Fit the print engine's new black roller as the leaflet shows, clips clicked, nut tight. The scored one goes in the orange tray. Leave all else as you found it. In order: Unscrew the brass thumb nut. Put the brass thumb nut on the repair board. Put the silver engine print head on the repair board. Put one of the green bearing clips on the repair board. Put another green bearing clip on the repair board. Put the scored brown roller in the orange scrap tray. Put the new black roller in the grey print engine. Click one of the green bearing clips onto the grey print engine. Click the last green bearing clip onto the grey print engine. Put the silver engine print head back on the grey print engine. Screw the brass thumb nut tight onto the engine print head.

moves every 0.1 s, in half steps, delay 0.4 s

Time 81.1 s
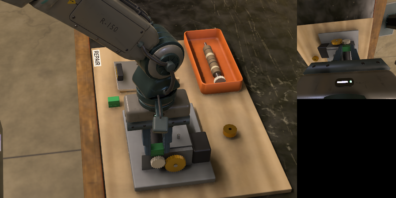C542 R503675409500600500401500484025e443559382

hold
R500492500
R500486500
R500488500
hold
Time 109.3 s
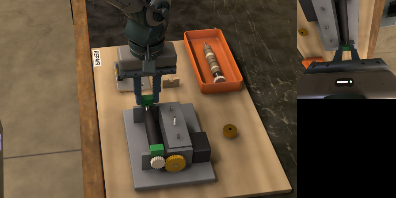C542 R498673442500600500401500485025e447560395

R500504500
hold
hold
R500510500
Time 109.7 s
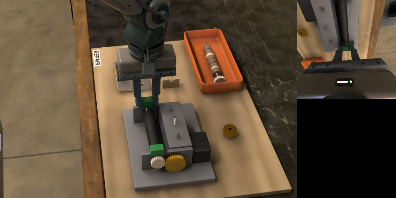C542 R497675442500600500401500484025e448561395

R500520500
R500524500
R499528497
R499530497
R499528497
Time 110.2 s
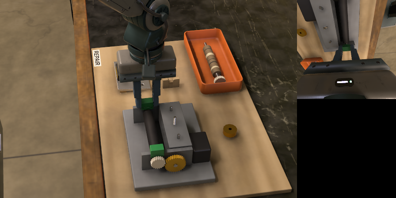C542 R497676442500600500401500484025e448561395

R499518497
R499504497
R499498497
R499494497
R499492497
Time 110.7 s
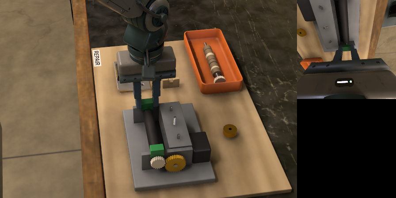C542 R498676442500600500401500484025e449561395

hold
hold
R498498499500500500500
hold
hold
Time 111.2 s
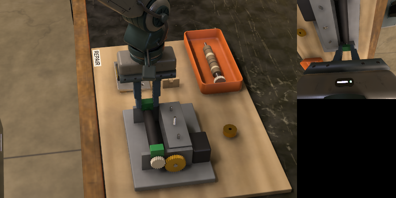C542 R498676442500600500401500484025e448561395

hold
R500500500
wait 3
R500500500500500500512
hold
hold
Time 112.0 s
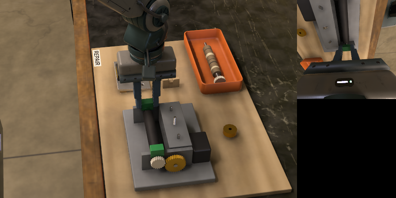C542 R498676442500600500401500484025e449561395

hold
R500496500
R496476503
R493460514500500500493
R480466548499500502500
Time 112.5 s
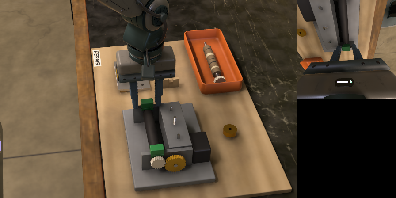C542 R497676442500600500401500484036e448561395

R466484581499500506500
R461496601499500506500
R457498604499500506500
R456500606
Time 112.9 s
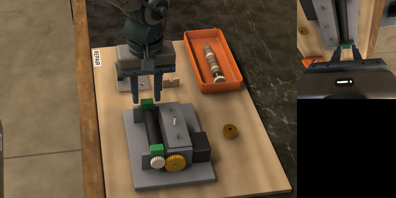C542 R497672443500600500401500484030e446559395

R458508602500500504500
R464530589500500504500
R471548571500500504500
R484552541
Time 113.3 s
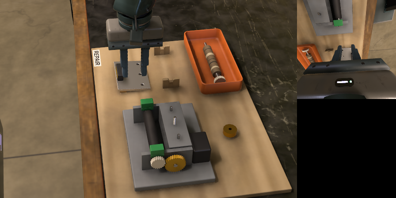C542 R489669462496600499401496484030e448561404

R492540516
R499522502
hold
hold
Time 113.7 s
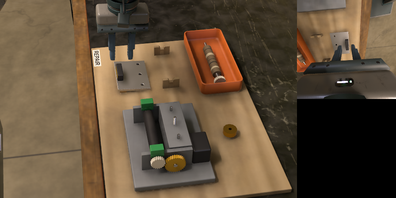C542 R482673479493600499402493484030e454568416

hold
R498518499
R497536501
R497540501
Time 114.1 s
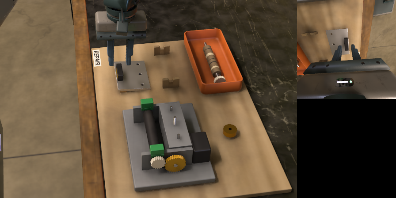C542 R481681483493600499402492484030e456570419

R498532499
R499518497
hold
hold
